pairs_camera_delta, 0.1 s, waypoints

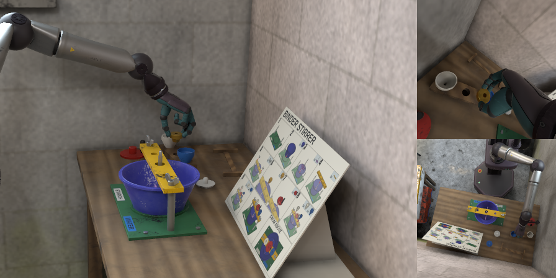R -96 -19 2050, -4 95 32, 97 -4 23, 30, tips 15 24 124, 24 68 125, 6 69 125, -10 41 59, -21 40 54. Base. Camera 746, 4 -95 -32

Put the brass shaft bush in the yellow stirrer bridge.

position x=-7 y=-6 z=-91 rotation rx=-0.1 ry=-0.1 rz=+0.4 grip=-14 thumb thumb_x=+2 thumb_y=+16 thumb_z=-4 index index_x=-1 index_y=-9 index_z=-2 middle middle_x=+0 middle_y=-8 middle_z=-2 ring ring_x=+0 ring_y=+0 ring_z=-2 little little_x=+0 little_y=+0 little_z=+0 | base forward=+0 left=+0 turn_left=+0.0
